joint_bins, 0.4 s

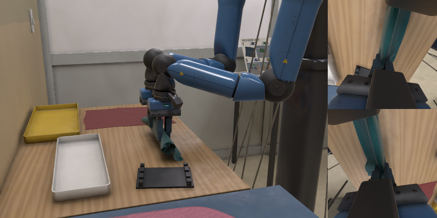R joints -19 -2 107 0 -104 -70, 411 -103 61, 2 0 -100, 100 -1 2, 14. L joints -29 3 102 0 -103 -62, 413 37 60, 2 0 -100, -100 1 -2, 14. Torso joints 736. Base. Camera 658 983 434, -24 -93 -28, -97 26 -1

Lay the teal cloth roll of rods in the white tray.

130 157 128 123 110 123 26 142 152 132 124 109 113 28 128 128 128 128
